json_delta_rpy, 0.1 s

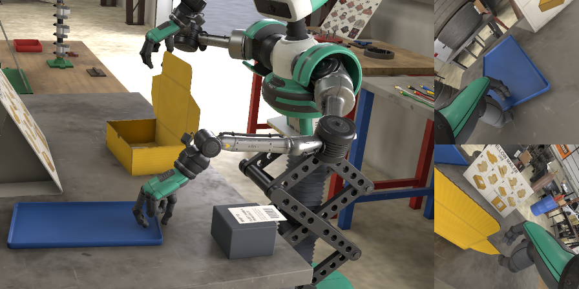R 475 -143 249, 1 -14 -99, 100 8 0, 28, tips 15 26 124, 23 68 125, 6 69 125, -10 40 66, -21 40 59. L 631 453 18, 0 0 -100, -100 5 0, 31, tips 15 -27 124, 24 -73 125, 6 -72 125, -10 -39 63, -21 -39 57. Base. Camera 1019 1712 688, -36 -87 -34, -93 35 9

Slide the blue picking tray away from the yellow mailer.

{"left": {"grip": 0.34, "index": {"index_x": 0.1, "index_y": 1.3, "index_z": 0.2}, "middle": {"middle_x": 0.0, "middle_y": 1.8, "middle_z": 0.1}, "ring": {"ring_x": 0.1, "ring_y": 0.4, "ring_z": 1.1}}}
